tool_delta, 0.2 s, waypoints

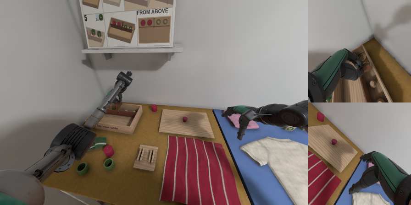R 331 363 313, -2 99 11, -2 -11 99, 96, tips 15 -12 123, 21 106 124, 4 106 125, -13 107 122, -28 104 102. L -258 391 563, 0 99 16, 98 3 -19, 0, tips 15 -38 124, 24 -53 125, 7 -54 125, -10 -43 56, -22 -41 51. Base. Head 14 26. Camera 492, -2 58 81, 100 4 0

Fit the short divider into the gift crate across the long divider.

R500500500t500500500i500500500r500500500l500500500 L497499512501501500499t502489496i498506497m499506497r500500500l500500500
